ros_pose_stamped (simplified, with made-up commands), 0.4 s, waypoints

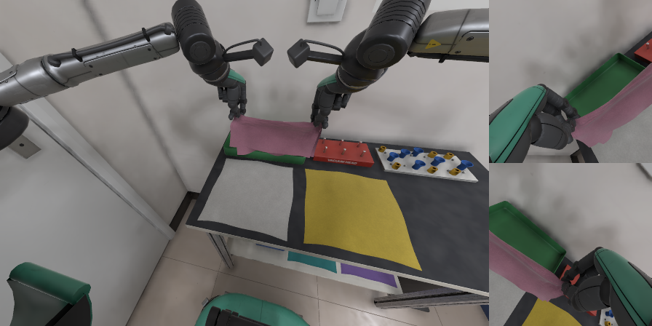R 557 -62 204, -1 -1 -100, 100 9 -1, 0, tips 20 47 121, 24 57 127, 4 30 114, -10 43 56, -22 42 51. L 554 149 206, 0 0 -100, -100 7 1, 0, tips 16 -51 118, 25 -55 126, 4 -30 114, -10 -43 56, -22 -42 51. Base. Head 14 35. Camera 174 22 443, 65 20 -73, 24 -97 -5
right_pose: {position: {x: 0.5572, y: -0.0624, z: 0.2041}, orientation: {x: -0.673, y: -0.740, z: 0.005, w: 0.002}}
right_gripper: {position: 0.0000}
right_thumb: {thumb_x: 0.0199, thumb_y: 0.0471, thumb_z: 0.1206}
right_index: {index_x: 0.0241, index_y: 0.0575, index_z: 0.1271}
right_middle: {middle_x: 0.0039, middle_y: 0.0301, middle_z: 0.1145}
right_ring: {ring_x: -0.0105, ring_y: 0.0428, ring_z: 0.0560}
right_little: {little_x: -0.0219, little_y: 0.0415, little_z: 0.0510}
left_pose: {position: {x: 0.5542, y: 0.1487, z: 0.2062}, orientation: {x: 0.683, y: -0.731, z: -0.003, w: 0.000}}
left_gripper: {position: 0.0000}
left_thumb: {thumb_x: 0.0157, thumb_y: -0.0510, thumb_z: 0.1181}
left_index: {index_x: 0.0247, index_y: -0.0551, index_z: 0.1262}
left_middle: {middle_x: 0.0037, middle_y: -0.0295, middle_z: 0.1142}
left_ring: {ring_x: -0.0101, ring_y: -0.0426, ring_z: 0.0556}
left_little: {little_x: -0.0218, little_y: -0.0415, little_z: 0.0507}
base: {forward: 0.0000, left: 0.0000, turn_left: 0.000}
head: {pan: 0.248, tilt: 0.619}

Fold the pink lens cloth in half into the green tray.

right_pose: {position: {x: 0.5659, y: -0.0531, z: 0.2040}, orientation: {x: -0.673, y: -0.740, z: 0.004, w: 0.000}}
right_thumb: {thumb_x: 0.0212, thumb_y: 0.0785, thumb_z: 0.1007}
right_index: {index_x: 0.0179, index_y: 0.0291, index_z: 0.1132}
right_middle: {middle_x: 0.0035, middle_y: 0.0282, middle_z: 0.1130}
right_ring: {ring_x: -0.0107, ring_y: 0.0431, ring_z: 0.0558}
right_little: {little_x: -0.0212, little_y: 0.0406, little_z: 0.0519}
left_pose: {position: {x: 0.5635, y: 0.1588, z: 0.2064}, orientation: {x: 0.683, y: -0.731, z: -0.003, w: -0.001}}
left_thumb: {thumb_x: 0.0209, thumb_y: -0.0750, thumb_z: 0.1021}
left_index: {index_x: 0.0178, index_y: -0.0291, index_z: 0.1131}
left_middle: {middle_x: 0.0033, middle_y: -0.0289, middle_z: 0.1132}
left_ring: {ring_x: -0.0107, ring_y: -0.0421, ring_z: 0.0560}
left_little: {little_x: -0.0213, little_y: -0.0411, little_z: 0.0513}
base: {forward: 0.0000, left: 0.0002, turn_left: 0.000}
